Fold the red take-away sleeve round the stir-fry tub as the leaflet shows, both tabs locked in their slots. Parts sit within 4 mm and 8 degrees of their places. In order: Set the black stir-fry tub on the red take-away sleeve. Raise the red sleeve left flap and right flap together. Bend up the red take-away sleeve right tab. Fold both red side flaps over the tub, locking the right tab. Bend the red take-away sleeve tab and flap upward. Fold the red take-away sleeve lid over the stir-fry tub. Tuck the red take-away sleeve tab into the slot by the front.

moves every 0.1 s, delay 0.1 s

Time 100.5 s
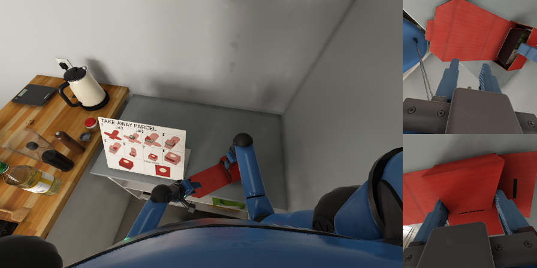C558 R541709336500600500590501543077e550650257 L492703304553578532564438545035e434645211

R503497502498500504500 L474517501508508489500
R503497501498500504500 L476515502509508489500
R502498500498500503500 L485508502507505494500
R500499500 L495502501503502499500
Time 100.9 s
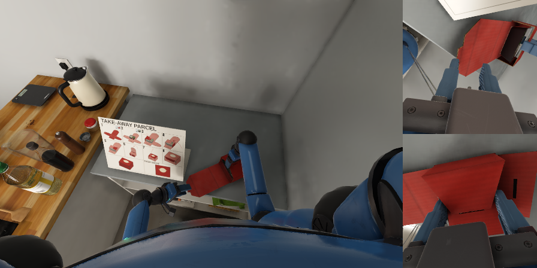C558 R541708337493600497590507543077e550650259 L480711304570563534556423530035e445646210

hold
hold
L500499500500500500500
hold
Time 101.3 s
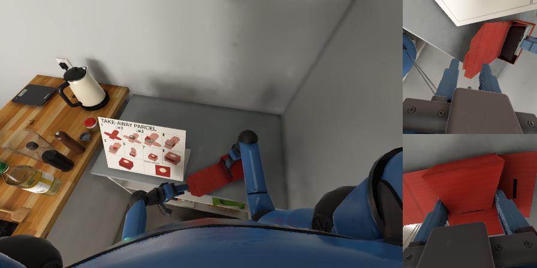C558 R542708337492600497590508543077e550650259 L479711305571562534556421527035e447646211

L504504503500500500485
L512512507
L513505507500500500474
L506488503
